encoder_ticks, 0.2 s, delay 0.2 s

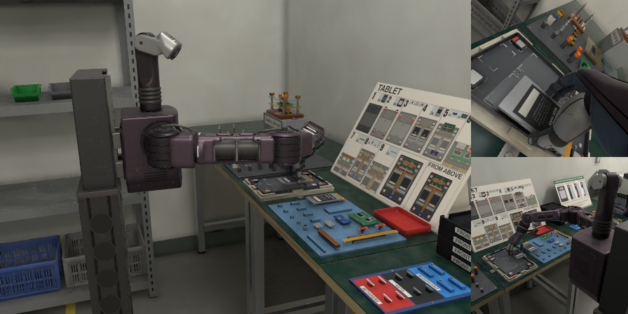R joints 89 17 -94 74 116 -57 -46, 517 75 46, 0 -1 -100, -9 100 -1, 54, tips 13 6 105, 20 73 105, 5 73 105, -8 34 48, -18 35 43. Torso joints 529. Base. Camera -13 -1329 565, 22 93 -28, 97 -23 -2
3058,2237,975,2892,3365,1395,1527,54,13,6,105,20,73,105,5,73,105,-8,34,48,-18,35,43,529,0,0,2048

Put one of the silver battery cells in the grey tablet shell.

3055,2117,955,2850,3331,1447,1606,39,13,15,104,19,68,105,5,68,104,-9,35,47,-18,34,43,532,0,0,2048
